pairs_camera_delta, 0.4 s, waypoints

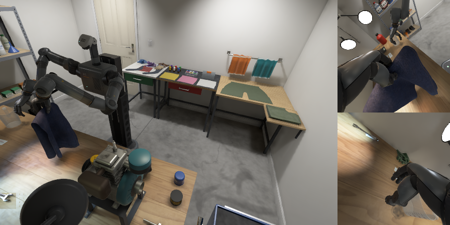R -1098 -1 1242, -6 81 58, -48 49 -73, 51, tips 17 13 123, 27 80 125, 6 80 124, -16 80 121. L -738 -6 973, -5 82 57, 94 23 -26, 0, tips 17 -45 120, 25 -61 125, 6 -62 125, -13 -55 121. Base. Camera 956, 6 -82 -57

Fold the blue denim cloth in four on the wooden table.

R: position x=+0 y=+0 z=+0 rotation rx=-0.1 ry=+0.0 rz=+0.0 | L: position x=+0 y=-1 z=+0 thumb thumb_x=+4 thumb_y=-24 thumb_z=-13 index index_x=-2 index_y=+20 index_z=-8 middle middle_x=+0 middle_y=+11 middle_z=-5 ring ring_x=+0 ring_y=+0 ring_z=+0 | base forward=+0 left=+0 turn_left=+0.0
